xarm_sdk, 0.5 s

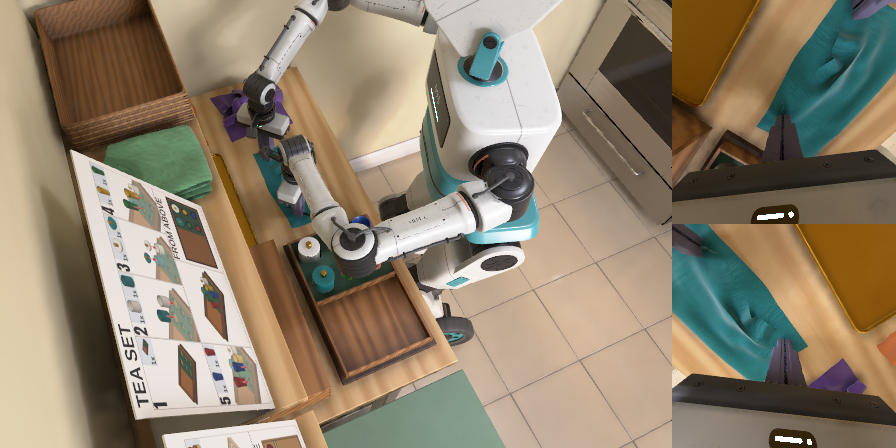R 537 -137 17, 1 1 -100, 91 -42 0, 1. L 455 47 17, 0 0 -100, -42 -91 0, 2. Base. Camera 435 778 1230, -5 -49 -87, -100 6 3
right.set_servo_cartesian([536.8, -136.6, 16.6, 179.8, -0.5, 65.1])
right.set_gripper_position(10)
left.set_servo_cartesian([455.0, 47.5, 17.1, 179.7, 0.0, -25.0])
left.set_gripper_position(14)
base.move(0.0, 0.0, 0.0)

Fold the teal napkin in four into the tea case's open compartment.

right.set_servo_cartesian([536.7, -136.7, 16.7, 179.8, -0.5, 65.0])
right.set_gripper_position(189)
left.set_servo_cartesian([455.0, 47.3, 17.4, 179.7, 0.0, -24.9])
left.set_gripper_position(187)
